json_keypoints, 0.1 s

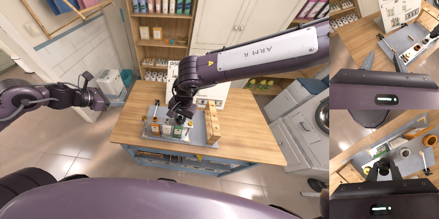R 426 -24 1061, 0 0 -100, 41 91 0, 31. L 454 275 1128, 59 -49 -64, -64 -76 0, 50. Base. Camera 129 12 1513, 61 8 -79, 13 -99 0
{"right": {"points": [425.8, -23.7, 1180.7, 415.5, -47.0, 1060.7, 436.2, -0.6, 1060.6]}, "left": {"points": [383.1, 334.6, 1204.8, 431.1, 248.8, 1127.7, 476.0, 302.0, 1127.8]}, "base": [0.0, 0.0, 0.000]}

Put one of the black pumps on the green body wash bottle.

{"right": {"points": [425.0, -23.4, 1180.1, 412.8, -41.8, 1060.1, 439.1, -5.6, 1060.2]}, "left": {"points": [383.3, 334.9, 1204.8, 431.4, 249.1, 1127.7, 476.2, 302.4, 1127.8]}, "base": [0.1, 0.0, 0.000]}
